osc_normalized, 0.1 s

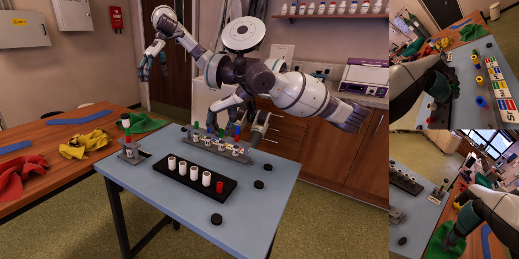R 659 -218 1152, 0 0 -100, 100 0 0, 119, tips 21 -14 152, 30 130 154, 6 130 155. L 725 197 1001, -1 0 -100, -40 92 1, 9, tips 21 -41 152, 34 -70 154, 9 -70 154. Camera 1387 544 1374, -73 -52 -45, -59 81 1

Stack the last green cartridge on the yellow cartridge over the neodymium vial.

[0.000, 0.001, 0.000, 0.000, 0.000, 0.000, -1.00, 0.000, 0.000, 0.000, 0.000, 0.000, 0.000, 0.000, 0.000, 0.000, -0.111, -0.049, 0.041, -0.001, 0.003, 0.077, 1.00, 0.000, 0.000, 0.000, 0.000, 0.000, 0.000, 0.000, 0.000, 0.000]
